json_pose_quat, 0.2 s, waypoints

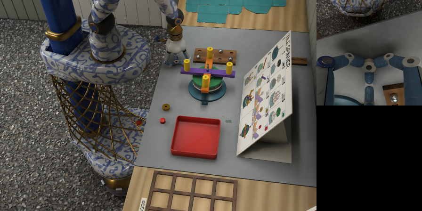R 342 118 0, 0 -1 -100, 47 88 -1, 20, tips 0 -19 132, 15 9 131, -15 9 131. Base. Camera 983 -1106 1228, -36 58 -73, 89 46 -7
{"arm": {"position": [0.342, 0.118, 0.000], "rotation": [0.000, -0.243, -0.970, 0.004], "gripper": 0.020, "thumb": [0.000, -0.019, 0.132], "index": [0.015, 0.009, 0.131], "middle": [-0.015, 0.009, 0.131]}, "base": [0.000, 0.000, 0.000]}

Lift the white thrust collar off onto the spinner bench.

{"arm": {"rotation": [0.000, -0.245, -0.969, 0.004], "gripper": 0.022, "thumb": [0.000, -0.019, 0.131], "index": [0.016, 0.010, 0.132], "middle": [-0.016, 0.009, 0.131]}}
